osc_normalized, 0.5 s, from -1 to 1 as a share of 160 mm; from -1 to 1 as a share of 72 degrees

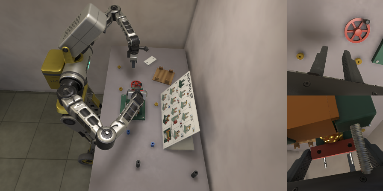R 395 -13 145, -1 79 -62, -100 -1 1, 94. L 360 221 152, 0 0 -100, 2 -100 0, 29. Base. Camera 393 -799 1166, 4 59 -80, 100 2 6

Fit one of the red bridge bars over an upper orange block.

[0.002, -0.005, -0.018, -0.007, 0.000, 0.000, -0.70, 0.000, 0.000, 0.000, 0.000, 0.000, 0.000, 0.47, 0.000, 0.000, 0.000]
